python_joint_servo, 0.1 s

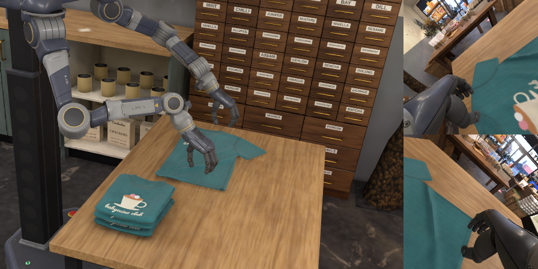R joints 33 45 -70 78 21 -65 37, 595 -143 860, -2 0 -100, 100 2 -2, 42, tips 15 18 124, 21 75 126, 4 75 125, -12 76 122, -28 78 110. L joints 49 64 -99 83 33 -51 54, 589 213 865, 4 0 -100, -100 -1 -4, 41, tips 15 -19 124, 21 -76 125, 4 -75 125, -12 -76 121, -27 -78 109. Torso joints 628. Base. Camera 897 -1461 1642, -20 87 -44, 96 27 9
right.servo_j([0.575, 0.786, -1.224, 1.355, 0.365, -1.134, 0.647])
right.gripper.move(0.042)
right.move_thumb(0.015, 0.018, 0.124)
right.move_index(0.021, 0.075, 0.126)
right.move_middle(0.004, 0.075, 0.125)
right.move_ring(-0.012, 0.076, 0.122)
right.move_little(-0.028, 0.078, 0.110)
left.servo_j([0.847, 1.121, -1.734, 1.445, 0.584, -0.884, 0.940])
left.gripper.move(0.041)
left.move_thumb(0.015, -0.019, 0.124)
left.move_index(0.021, -0.076, 0.125)
left.move_middle(0.004, -0.075, 0.125)
left.move_ring(-0.012, -0.076, 0.121)
left.move_little(-0.027, -0.078, 0.109)
torso.move(0.628)
base.move(0.000, 0.000, 0.000)

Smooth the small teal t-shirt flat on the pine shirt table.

right.servo_j([0.536, 0.792, -1.212, 1.272, 0.360, -1.072, 0.645])
left.servo_j([0.798, 1.108, -1.723, 1.352, 0.599, -0.846, 0.912])
left.gripper.move(0.042)
left.move_index(0.021, -0.075, 0.124)
